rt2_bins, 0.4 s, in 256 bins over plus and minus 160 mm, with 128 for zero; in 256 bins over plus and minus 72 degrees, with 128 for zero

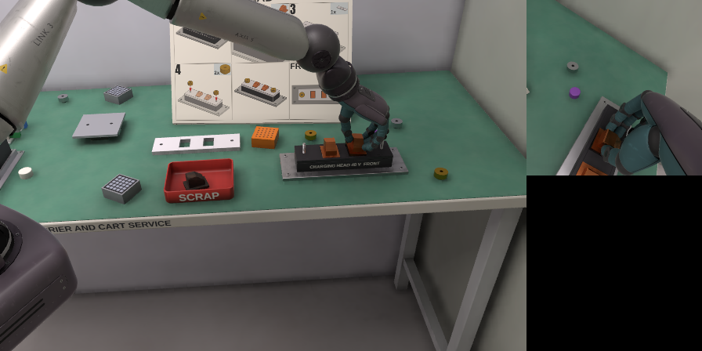R 681 -288 65, 11 15 -98, 56 -83 -7, 17, tips 15 29 124, 21 61 125, 4 61 125, -13 55 122, -28 57 110. Base. Camera -109 -539 572, 69 42 -59, 49 -87 -4

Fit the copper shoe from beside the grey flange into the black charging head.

0 128 128 124 124 129 128 249 128 128 128 128 128 128 128 128 128 128 128 128 128 128 128 128 128 128
